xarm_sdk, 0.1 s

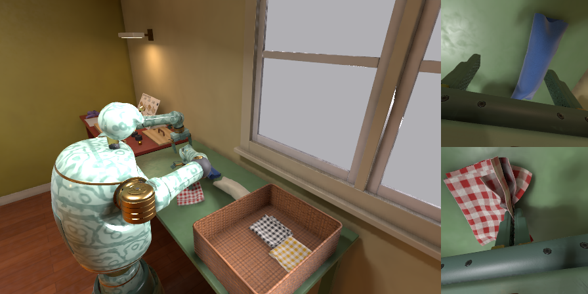R 454 122 44, -2 -7 -100, 44 89 -7, 3. L 552 369 166, 14 0 -99, 99 1 14, 103. Base. Camera -69 -872 819, 54 73 -43, 80 -60 0
right.set_servo_cartesian([454.4, 122.3, 44.4, -176.0, 0.7, 153.6])
right.set_gripper_position(27)
left.set_servo_cartesian([552.0, 369.1, 166.1, 172.0, 0.0, 90.6])
left.set_gripper_position(793)
base.move(0.0, 0.0, 0.0)

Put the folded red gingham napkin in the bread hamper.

right.set_servo_cartesian([451.6, 117.1, 62.8, -175.9, 0.5, 153.5])
right.set_gripper_position(7)
left.set_servo_cartesian([552.0, 369.1, 165.8, 172.0, 0.0, 90.6])
